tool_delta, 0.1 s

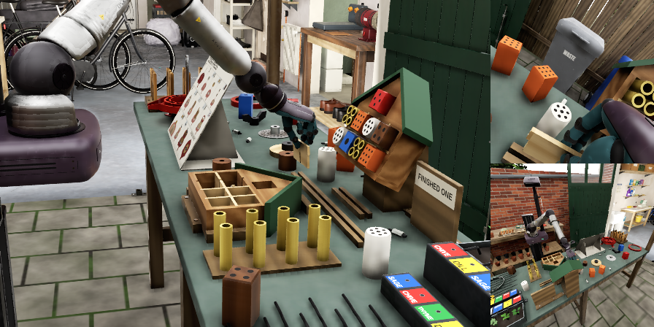R 151 444 1549, 14 98 14, 95 -17 24, 0, tips 15 39 124, 23 54 126, 7 54 125, -9 41 57, -20 38 54. Base. Camera 561, 1 31 95, 100 -2 0

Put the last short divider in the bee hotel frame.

R493468459496502481499t503527488i497485494m499489494r500500499l501500500 B500500500
